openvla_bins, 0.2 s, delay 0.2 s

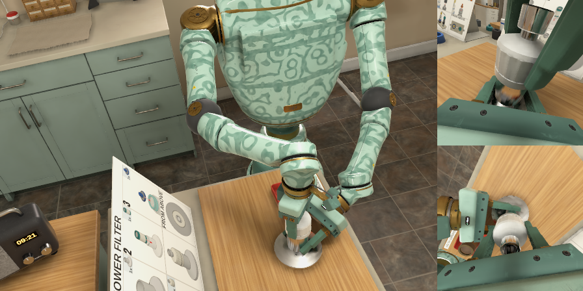R 189 184 994, 13 74 67, -50 63 -60, 60. L 192 237 1038, -73 68 -6, -54 -51 67, 54. Base. Camera 947, -14 -73 -67

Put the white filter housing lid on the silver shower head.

128 129 128 128 128 128 117 128 128 128 128 128 128 101 128 128 128
